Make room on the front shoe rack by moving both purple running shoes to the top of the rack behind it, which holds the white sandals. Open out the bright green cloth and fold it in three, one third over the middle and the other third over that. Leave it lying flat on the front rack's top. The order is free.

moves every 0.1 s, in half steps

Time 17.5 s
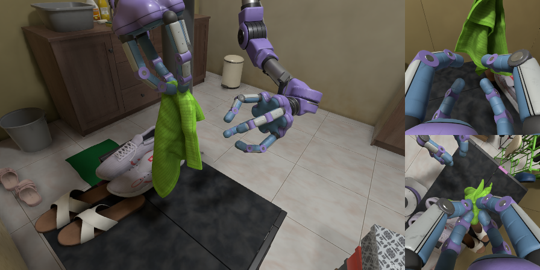C537 R487545353539591487432520429009t500491679i517504680m504520675r493503678 L523579361416509447457429556050t500535679i535500679m500465679r466500679

hold
hold
hold
hold
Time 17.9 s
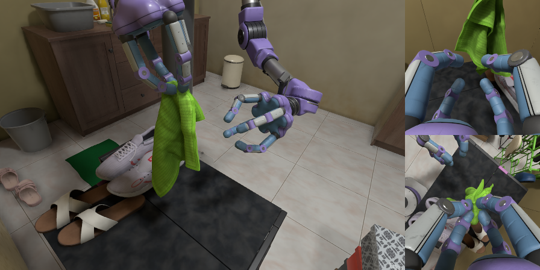C537 R487545353539591487432520429009t500491679i517504680m504520675r493503678 L523579361416509447457429556050t500535679i535500679m500465679r466500679

hold
hold
hold
hold
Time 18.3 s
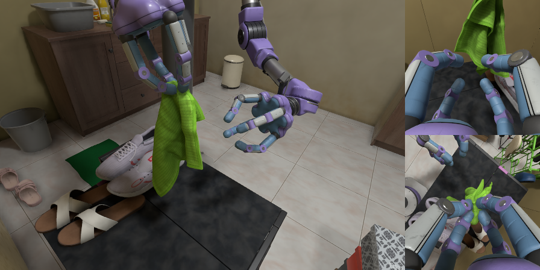C537 R487545353539591487432520429009t500491679i517504680m504520675r493503678 L523579361416509447457429556050t500535679i535500679m500465679r466500679

hold
hold
hold
hold
hold
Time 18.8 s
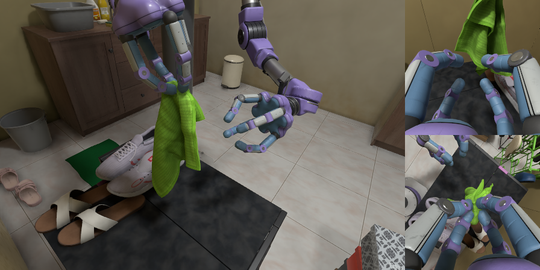C537 R487545353539591487432520429009t500491679i517504680m504520675r493503678 L523579361416509447457429556050t500535679i535500679m500465679r466500679

R498500498498494498500 L498500500500502500500
R498500496496486498500 L498502498500508500500
R496500494494478498500 L496504496500514500500
R496500494492470496500 L496504496500518500500
